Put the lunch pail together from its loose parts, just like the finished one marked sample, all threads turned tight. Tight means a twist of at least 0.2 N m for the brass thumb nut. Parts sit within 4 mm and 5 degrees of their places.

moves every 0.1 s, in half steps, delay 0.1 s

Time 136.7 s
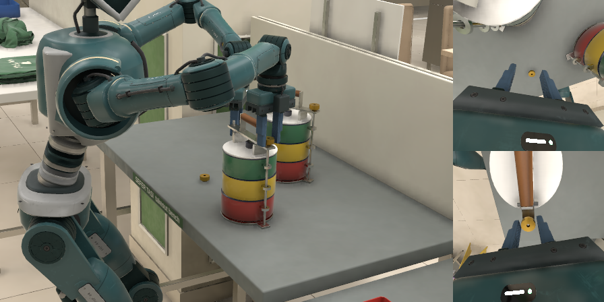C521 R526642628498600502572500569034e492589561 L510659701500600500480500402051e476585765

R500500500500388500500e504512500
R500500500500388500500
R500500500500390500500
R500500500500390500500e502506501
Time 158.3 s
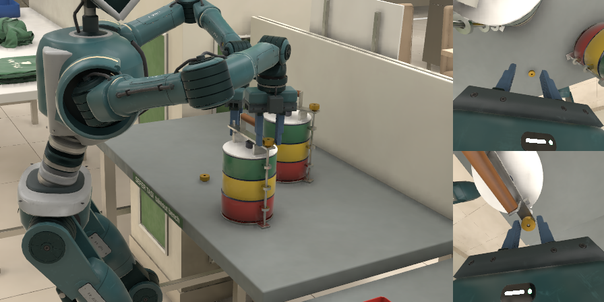C521 R526642629498600502595501530034e492588561 L510659701500600500480500402051e476585765

R500500500500392500500e503510499
R500500500500394500500
R500500500500394500500
R500500500502394501500e503510499
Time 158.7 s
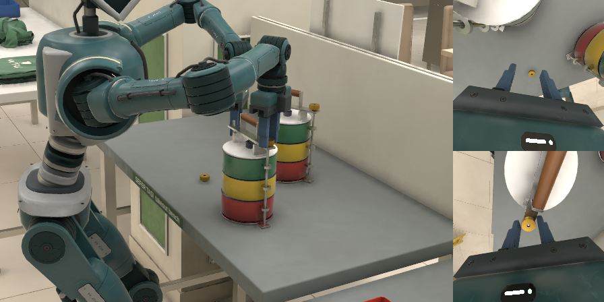C521 R526642628498600501546500589034e493591561 L510659701500600500480500402051e476585765

R500500500502394501500
R500500500500418500500
R500502500500458500500
hold
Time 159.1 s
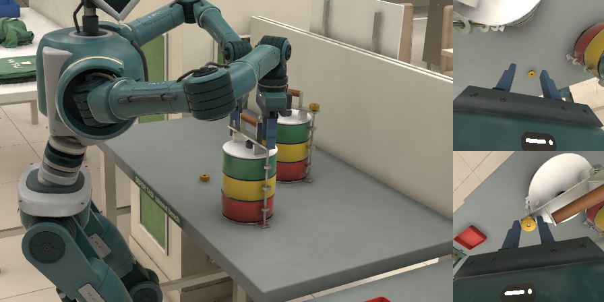C521 R526643628498600502483498599034e494593561 L510659701500600500480500402051e476585765

hold
R500498500500500500466
hold
hold
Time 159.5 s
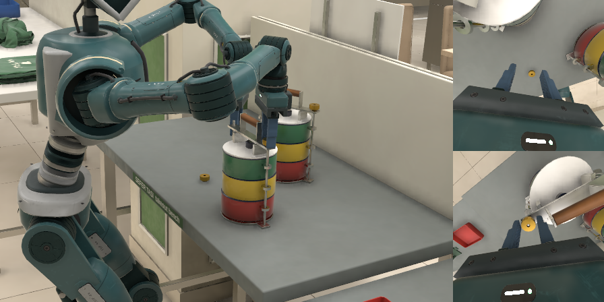C521 R526642628498600502481498598029e494593561 L510659701500600500480500402051e476585765

hold
hold
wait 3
R500500500500544500500
R500500500500586500500e496486500
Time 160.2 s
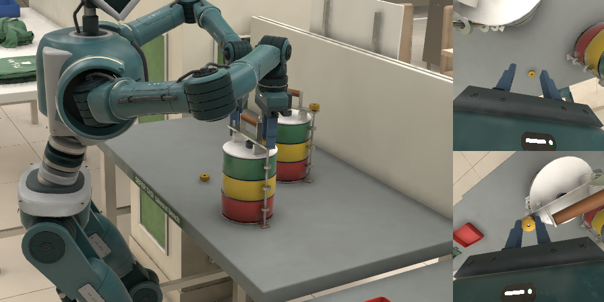C521 R526642628498600502484498599026e494593561 L510659701500600500480500402051e476585765

R500500500498604499500
R500500500498604499500
R500500500499606502500
R500500500499606502500e497486503
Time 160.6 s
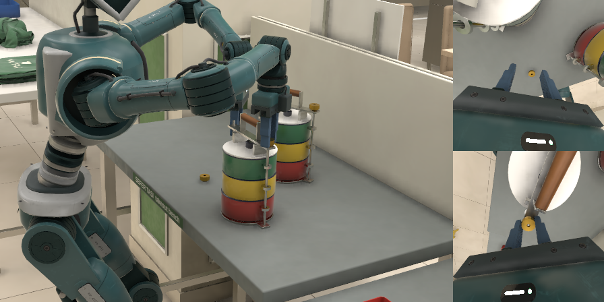C521 R526642628498600502555499583026e493591561 L510659701500600500480500402051e476585765

R500500500499606502500
R500502500497606501500
R500502500497606501500e498486504
R500502500499604502500
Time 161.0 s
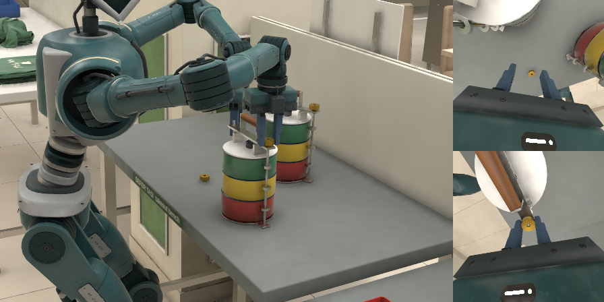C521 R526642628498600502598501521026e492589561 L510659701500600500480500402051e476585765

R500502500499604502500
R500502500499606502500e496484505
R500502500499606502500
R500502500499606502500
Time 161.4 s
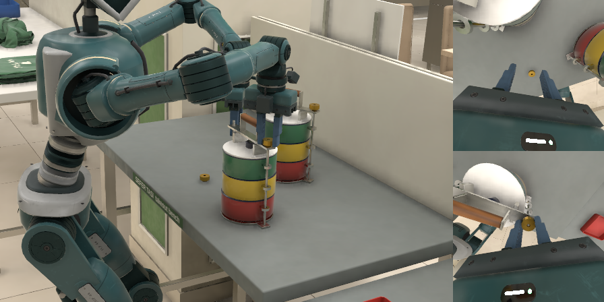C521 R526642629498600502585502447026e491586561 L510659701500600500480500402051e476585765

R500502500499606502500
R500502500499598502500e496484505
R500502500499562502500
R500502500500524500500
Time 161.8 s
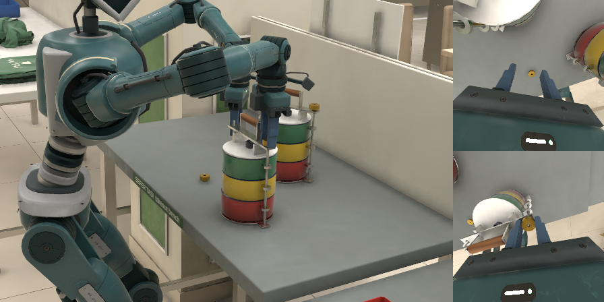C521 R526643629498600502529502404026e490583562 L510659701500600500480500402051e476585765

hold
hold
R500500500500500500511
hold
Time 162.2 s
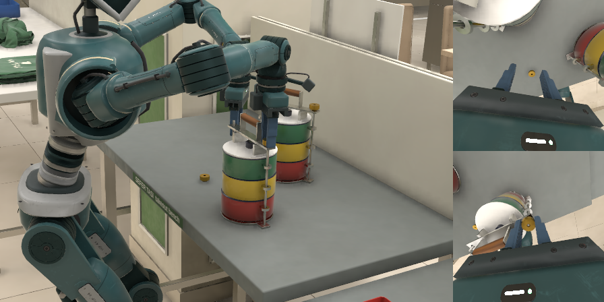C521 R526643629498600502525502403026e490582562 L510659701500600500480500402051e476585765

hold
hold
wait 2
R500478500 L484520497500488500500
R502456496 L467542495500478500500e503504497
